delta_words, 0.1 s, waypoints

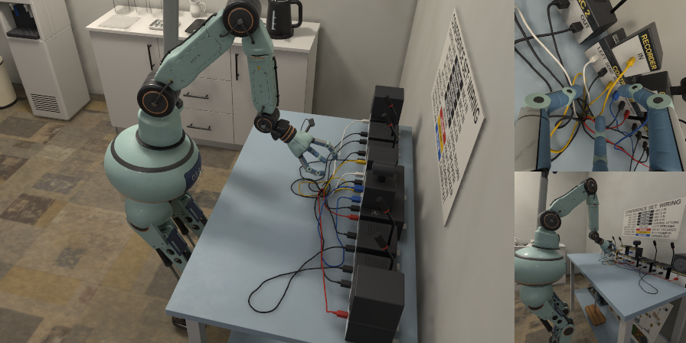R 230 919 1201, 80 57 -19, 7 -40 -91, 60, tips 0 -38 146, 33 19 147, -33 19 147. Base. Camera 1027, 0 62 78, 100 0 0

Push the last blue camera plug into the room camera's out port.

R left 41 up 1 near 75 tipaway 0 close 1t500500500i500500500m500500500 B500500500
